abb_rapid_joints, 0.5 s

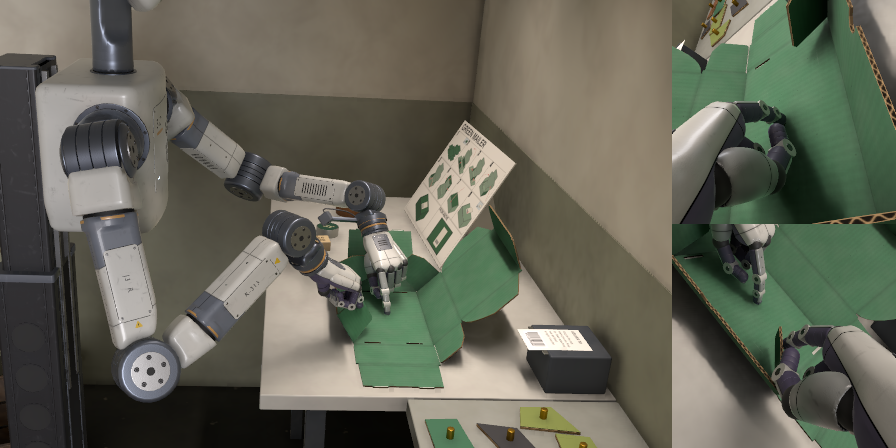R joints 11 20 -23 126 23 -86 14, 457 -103 65, 0 9 -100, 92 40 4, 0, tips 32 78 94, 29 110 121, 5 40 64, -10 38 59, -22 38 54. L joints 41 31 -49 87 70 -60 -41, 572 90 7, 10 -4 -99, -30 95 -7, 0, tips 32 -78 94, 29 -111 121, 5 -40 64, -10 -38 59, -22 -38 55. Torso joints 694. Base. Camera 348 -1442 745, 7 93 -35, 100 -6 5
T_ROB_R: MoveAbsJ [11.0,20.5,-23.0,126.5,23.4,-86.3,14.5], vmax, fine, tool0;
T_ROB_R: g_MoveTo 0.0;
T_ROB_R: Set_thumb [32.5,77.7,94.1];
T_ROB_R: Set_index [29.0,110.4,121.2];
T_ROB_R: Set_middle [5.3,40.4,64.2];
T_ROB_R: Set_ring [-10.0,37.6,58.5];
T_ROB_R: Set_little [-21.8,37.5,54.5];
T_ROB_L: MoveAbsJ [40.9,30.9,-48.9,86.5,70.2,-60.1,-40.8], vmax, fine, tool0;
T_ROB_L: g_MoveTo 0.0;
T_ROB_L: Set_thumb [32.5,-78.3,94.5];
T_ROB_L: Set_index [29.1,-111.3,120.9];
T_ROB_L: Set_middle [5.2,-39.9,64.2];
T_ROB_L: Set_ring [-9.6,-37.7,58.8];
T_ROB_L: Set_little [-21.9,-37.6,54.7];
Set_torso [693.6];
Set_base [0.0,0.0,0.0];

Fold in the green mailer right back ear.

T_ROB_R: MoveAbsJ [15.7,25.0,-13.8,122.9,35.1,-83.4,7.3], vmax, fine, tool0;
T_ROB_R: Set_index [28.7,109.9,121.6];
T_ROB_R: Set_ring [-10.0,37.6,58.3];
T_ROB_R: Set_little [-22.1,37.8,54.7];
T_ROB_L: MoveAbsJ [41.3,30.5,-49.7,85.6,69.0,-60.8,-40.3], vmax, fine, tool0;
T_ROB_L: Set_thumb [32.4,-78.3,94.5];
T_ROB_L: Set_index [27.8,-102.3,123.8];
T_ROB_L: Set_middle [5.2,-39.2,64.5];
T_ROB_L: Set_ring [-9.6,-37.8,59.6];
T_ROB_L: Set_little [-21.7,-37.7,54.6];
Set_base [0.0,-0.1,0.0];
